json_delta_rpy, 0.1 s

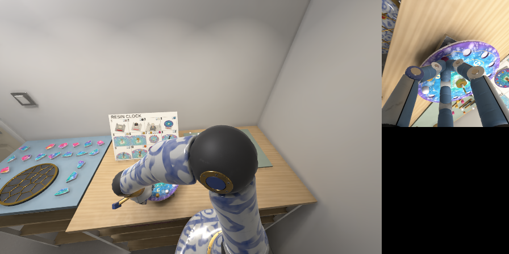R 302 317 96, 29 1 -96, 96 2 29, 0, tips 0 -7 147, 7 4 147, -6 4 148. Base. Camera 25 143 705, 77 -8 -64, -10 -99 0

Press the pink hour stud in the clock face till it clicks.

{"arm": {"position": {"x": 0.4, "y": 0.0, "z": -2.1}}}
